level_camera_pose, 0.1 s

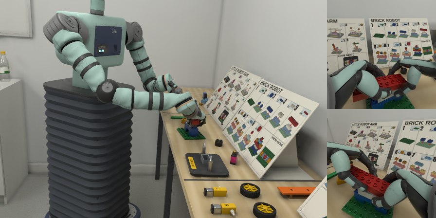R 160 404 1204, -15 77 62, 97 0 24, 26, tips 12 18 105, 17 57 106, 3 57 105. L 152 376 1230, 16 74 -66, -97 0 -23, 27, tips 12 -19 104, 18 -58 105, 4 -59 105. Base. Camera 464, 2 28 96, 100 -7 0
R540601551485577562597500524026t500500500i500500500m500500500 L538594558516574434403500477027t500500500i500500500m500500500 B500500500

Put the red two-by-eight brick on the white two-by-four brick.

R540601551484577562597500524011t501514497i500490497m501496499 L538594556516573434403500477013t502491498i500506499m500503499
